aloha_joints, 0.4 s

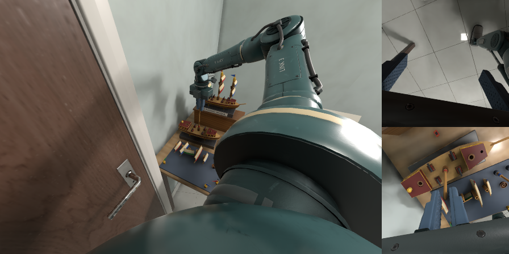R joints -38 119 9 80 -59 64 -98, 434 -541 246, 0 0 -100, -100 -5 0, 14. L joints 82 132 -136 136 50 -53 16, 76 426 76, -1 1 -100, -1 -100 -1, 110. Torso joints 490. Base. Head -49 41. Camera 85 -64 626, 49 -57 -66, -75 -66 0
[1.428, 2.301, -2.374, 2.371, 0.874, -0.922, 0.272, 1.00, -0.671, 2.082, 0.156, 1.390, -1.031, 1.123, -1.708, 0.12, 0.490, 0.000, 0.000, 0.000, -0.854, 0.722]

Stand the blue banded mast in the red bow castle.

[1.427, 2.302, -2.370, 2.372, 0.877, -0.924, 0.271, 1.00, -0.221, 2.015, -0.109, 1.624, -1.135, 1.229, -1.615, 0.12, 0.489, 0.000, 0.000, 0.000, -0.854, 0.722]
